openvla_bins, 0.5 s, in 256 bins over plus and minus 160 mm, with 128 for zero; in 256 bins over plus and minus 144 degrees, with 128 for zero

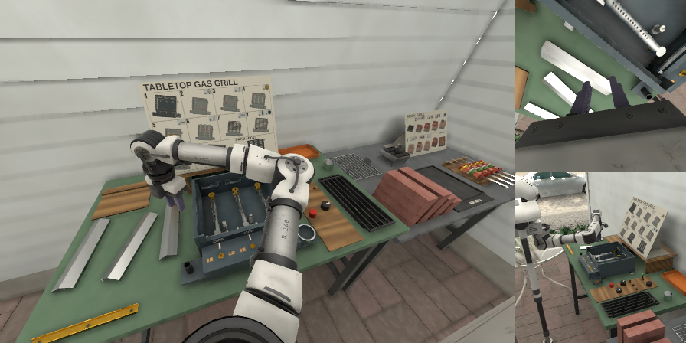R -270 111 572, 0 78 62, 91 25 -32, 33. Base. Head -19 38. Camera 1442, 0 -79 -62

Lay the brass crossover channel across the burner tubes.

78 192 83 128 93 101 77 128 128 128 128 128
